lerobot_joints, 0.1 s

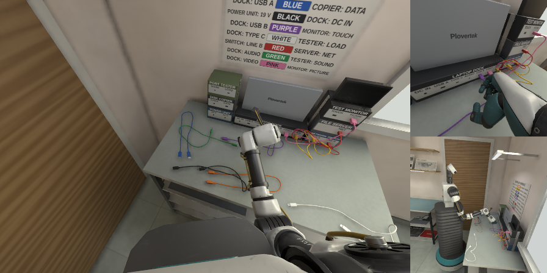R joints 13 5 92 -26 -71 84, 533 -339 884, 44 12 -89, 28 -96 1, 13, tips 17 27 107, 18 67 108, 6 43 74, -10 40 66, -22 39 59. Torso joints 396. Base. Head -6 51. Camera 72 -12 1493, 62 -7 -78, -11 -99 0
{"j1.pos": 12.9, "j2.pos": 4.7, "j3.pos": 92.5, "j4.pos": -26.1, "j5.pos": -71.1, "j6.pos": 84.2, "grip.pos": 14, "thumb_x.pos": 17.2, "thumb_y.pos": 26.9, "thumb_z.pos": 106.8, "index_x.pos": 17.5, "index_y.pos": 67.2, "index_z.pos": 108.2, "middle_x.pos": 5.8, "middle_y.pos": 43.2, "middle_z.pos": 74.4, "ring_x.pos": -9.6, "ring_y.pos": 40.4, "ring_z.pos": 66.0, "little_x.pos": -21.5, "little_y.pos": 38.8, "little_z.pos": 59.1, "t1.pos": 396.3, "forward.pos": 0.0, "left.pos": 0.0, "turn_left.pos": 0.0, "pan.pos": -6.3, "tilt.pos": 50.8}

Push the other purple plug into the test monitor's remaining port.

{"j1.pos": 12.6, "j2.pos": 4.3, "j3.pos": 94.5, "j4.pos": -15.9, "j5.pos": -66.0, "j6.pos": 69.3, "grip.pos": 14, "thumb_x.pos": 17.3, "thumb_y.pos": 26.8, "thumb_z.pos": 106.8, "index_x.pos": 17.5, "index_y.pos": 67.2, "index_z.pos": 108.1, "middle_x.pos": 5.8, "middle_y.pos": 43.3, "middle_z.pos": 74.5, "ring_x.pos": -9.6, "ring_y.pos": 40.4, "ring_z.pos": 65.8, "little_x.pos": -21.1, "little_y.pos": 39.2, "little_z.pos": 58.9, "t1.pos": 396.3, "forward.pos": 0.2, "left.pos": 0.0, "turn_left.pos": 0.0, "pan.pos": -6.3, "tilt.pos": 50.8}
